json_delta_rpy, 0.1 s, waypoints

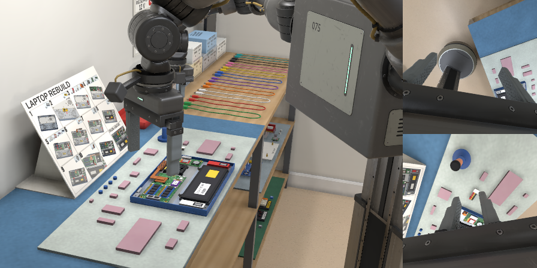R 243 -734 164, 0 0 -100, -99 -13 0, 33. L 530 124 371, 0 0 -100, 34 -94 0, 110. Base. Camera 742 982 766, -31 -88 -37, -95 31 4

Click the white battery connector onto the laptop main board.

{"right": {"position": {"x": -13.9, "y": 39.2, "z": -82.2}, "rotation": {"roll": 0.0, "pitch": 0.2, "yaw": -36.3}, "grip": 0.25}, "left": {"position": {"x": 0.8, "y": -0.2, "z": -0.8}, "rotation": {"roll": -0.1, "pitch": 0.1, "yaw": -0.7}}, "base": {"forward": 0.0, "left": -0.1, "turn_left": 0.0}}
